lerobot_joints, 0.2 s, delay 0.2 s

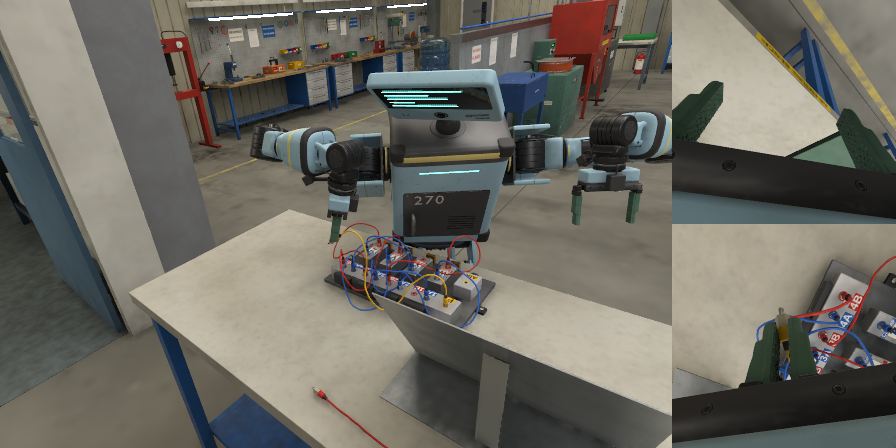R joints 157 55 -115 116 -72 100 143, 424 -315 214, 0 -22 -98, -100 -3 0, 10. L joints 138 77 -85 132 -77 101 -124, 372 336 208, 19 0 -98, 0 100 1, 110. Torso joints 418. Base. Camera 1287 -168 686, -88 -14 -45, -11 99 -10
{"right_j1.pos": 157.3, "right_j2.pos": 54.8, "right_j3.pos": -114.7, "right_j4.pos": 115.8, "right_j5.pos": -72.1, "right_j6.pos": 100.2, "right_j7.pos": 143.2, "right_grip.pos": 9, "left_j1.pos": 138.4, "left_j2.pos": 76.8, "left_j3.pos": -85.0, "left_j4.pos": 131.9, "left_j5.pos": -77.1, "left_j6.pos": 100.5, "left_j7.pos": -123.7, "left_grip.pos": 100, "t1.pos": 418.1, "forward.pos": 0.0, "left.pos": 0.0, "turn_left.pos": 0.0}

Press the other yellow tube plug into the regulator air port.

{"right_j1.pos": 154.2, "right_j2.pos": 48.8, "right_j3.pos": -108.2, "right_j4.pos": 113.8, "right_j5.pos": -61.5, "right_j6.pos": 89.9, "right_j7.pos": 139.4, "right_grip.pos": 0, "left_j1.pos": 138.2, "left_j2.pos": 76.9, "left_j3.pos": -85.1, "left_j4.pos": 132.0, "left_j5.pos": -77.2, "left_j6.pos": 100.4, "left_j7.pos": -123.7, "left_grip.pos": 100, "t1.pos": 418.8, "forward.pos": 0.1, "left.pos": 0.1, "turn_left.pos": 0.0}
